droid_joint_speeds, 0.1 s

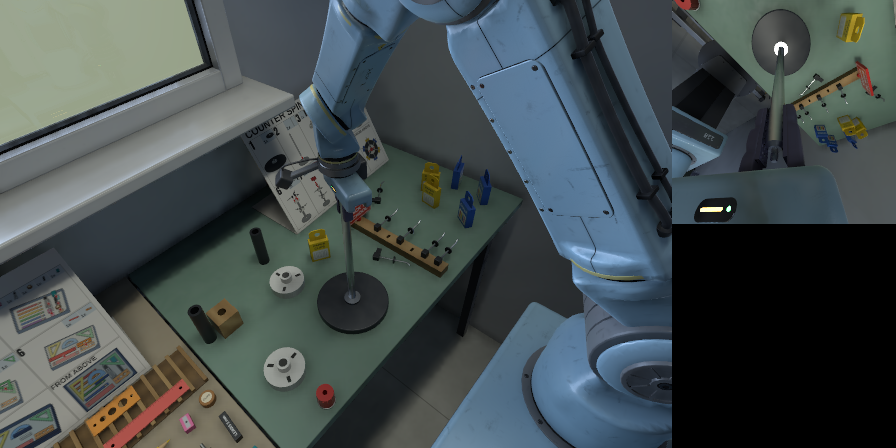R joints -22 30 -30 116 11 46 78, 502 -11 281, 0 0 -100, 92 -40 0, 15. Torso joints 574. Base. Camera 126 354 738, 54 -49 -69, -73 -68 -8

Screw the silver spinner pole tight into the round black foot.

[-0.42, 0.14, -0.63, 0.05, 0.44, 0.18, 1.60, 1.00, 0.000, 0.000, 0.000, 0.00]
